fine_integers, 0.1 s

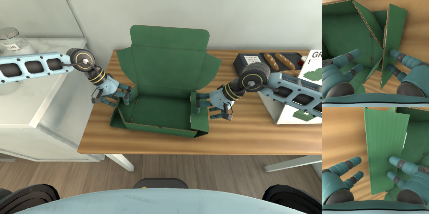R 406 -176 61, 6 38 -92, 13 91 39, 54, tips 19 -35 118, 19 35 118, -19 35 117, -19 -35 117. L 453 166 64, -6 -37 -93, 12 92 -38, 54, tips 19 35 118, 19 -35 118, -19 -35 118, -19 35 118. Base. Head 0 56. Camera 123 0 515, 56 0 -83, 0 -100 0
40585,-17619,6119,2207,30449,6116,5407,1878,-3498,11772,1857,3529,11776,-1857,3455,11725,-1857,-3482,11748,45308,16630,6423,-2057,-30450,5990,5382,1857,3489,11761,1857,-3513,11767,-1857,-3548,11810,-1857,3541,11794,0,0,0,23,9771

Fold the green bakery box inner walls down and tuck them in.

40612,-17646,6455,2148,30455,6155,5644,1877,-3517,11775,1857,3747,11918,-1857,3608,11727,-1857,-3531,11803,45726,19347,8893,-2067,-30347,6519,5382,1858,3445,11697,1857,-3500,11758,-1857,-3563,11784,-1857,3517,11785,9,-6,0,30,9772
